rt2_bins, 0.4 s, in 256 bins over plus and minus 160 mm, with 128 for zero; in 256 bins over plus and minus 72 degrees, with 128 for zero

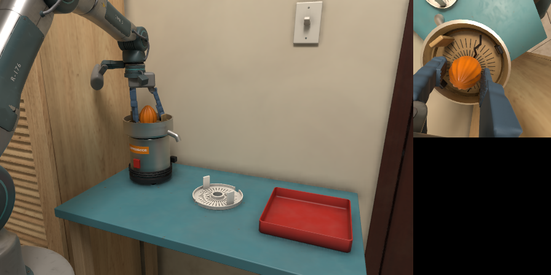R 646 21 215, 1 -1 -100, -49 87 -1, 67. Camera -249 -461 439, 92 26 -28, 27 -96 0

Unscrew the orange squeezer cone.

0 130 127 128 128 128 121 178
